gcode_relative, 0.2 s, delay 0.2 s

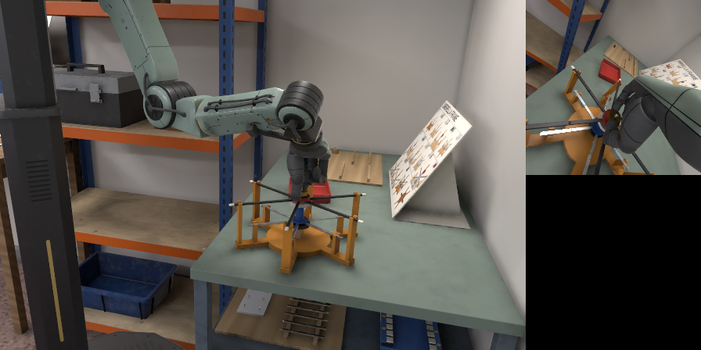R 394 -384 115, 3 3 -100, 74 67 5, 10, tips 23 35 128, 24 76 130, 8 53 85, -14 49 75. Base. Camera -128 -1138 470, 46 83 -32, 88 -48 3

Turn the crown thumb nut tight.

G91 G1 X-0.4 Y-0.3 Z0.2 A0.0 B0.0 C-13.6 S0.0
M100 (middle) 0.0 0.0 -2.0
M100 (ring) 0.0 0.7 -1.5
